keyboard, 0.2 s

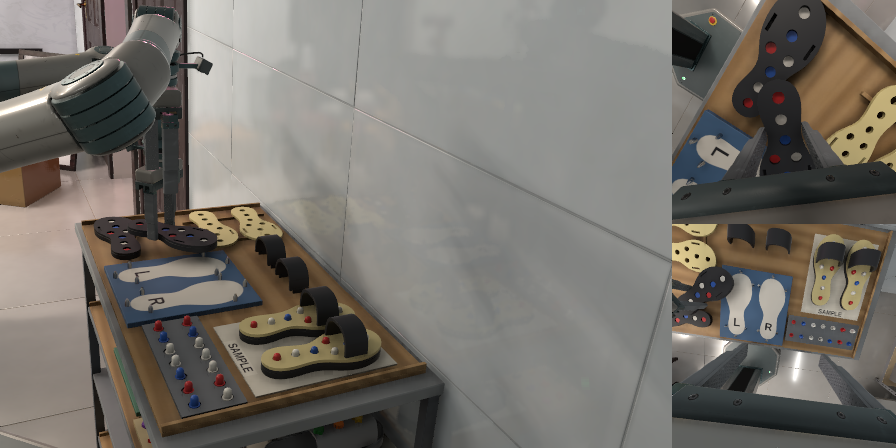R -291 409 1191, 0 100 0, 45 0 -89, 128. L -375 662 1523, 0 100 0, 33 0 94, 63. Base. Camera 726, 3 38 93, 100 -7 0

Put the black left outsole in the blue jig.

L> d4 r2 s21 q8 x10
